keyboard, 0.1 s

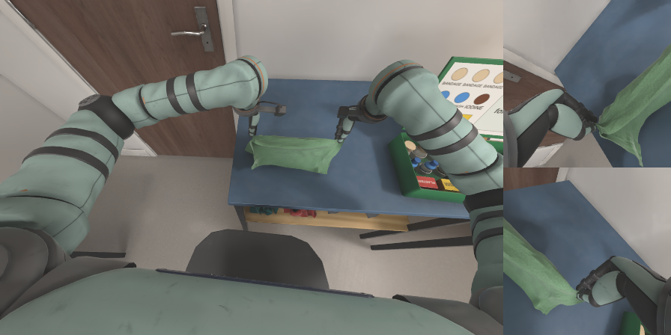R 251 396 305, -5 96 -27, 14 28 95, 0, tips 12 33 104, 19 40 105, 3 40 105. L -3 397 329, -3 96 -27, -7 -27 -96, 0, tips 11 -35 103, 18 -43 106, 5 -39 104. Base. Head 6 54. Camera 1342, -1 88 47, 100 1 0

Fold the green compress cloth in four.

R> d1 f5 w9 L> d1 f5 w9
